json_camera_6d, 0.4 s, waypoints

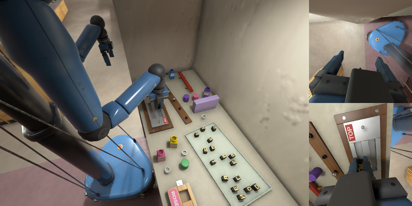R 22 18 754, 5 66 75, -97 23 -13, 17. L -296 -290 925, 6 65 76, 1 76 -65, 94. Base. Camera 629, -6 -66 -75
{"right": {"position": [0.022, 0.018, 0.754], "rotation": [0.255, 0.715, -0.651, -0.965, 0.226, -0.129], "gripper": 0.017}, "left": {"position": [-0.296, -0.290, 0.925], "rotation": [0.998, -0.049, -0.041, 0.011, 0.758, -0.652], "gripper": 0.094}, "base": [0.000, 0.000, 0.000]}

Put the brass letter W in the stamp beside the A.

{"right": {"position": [0.022, 0.019, 0.760], "rotation": [0.255, 0.715, -0.651, -0.965, 0.226, -0.129], "gripper": 0.000}, "left": {"position": [-0.296, -0.290, 0.925], "rotation": [0.998, -0.049, -0.041, 0.011, 0.758, -0.652], "gripper": 0.094}, "base": [0.000, 0.000, 0.000]}
